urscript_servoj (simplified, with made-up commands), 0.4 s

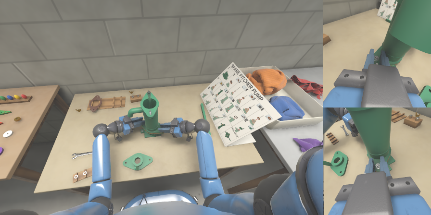R joints 3 -3 115 57 -84 -62, 479 -52 73, 34 82 -47, 92 -38 0, 19. L joints 5 3 103 64 -77 -67, 539 58 72, 40 -85 -35, -90 -43 1, 19. Torso joints 515. Base. Camera 106 -8 716, 63 -7 -78, -11 -99 0
right: servoj([0.0582, -0.0607, 2.0076, 0.9947, -1.4724, -1.0846])
right: rq_move(203)
left: servoj([0.0845, 0.0499, 1.7967, 1.1211, -1.3448, -1.1723])
left: rq_move(202)
set_torso([0.515])
set_base([0.000, 0.000, 0.0000])

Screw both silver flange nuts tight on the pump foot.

right: servoj([0.0794, 0.1828, 1.7234, 1.1363, -1.8496, -1.3315])
right: rq_move(233)
left: servoj([-0.0795, -0.1485, 2.0068, 0.7790, -0.8777, -0.7987])
left: rq_move(232)
set_base([0.000, 0.000, -0.0003])
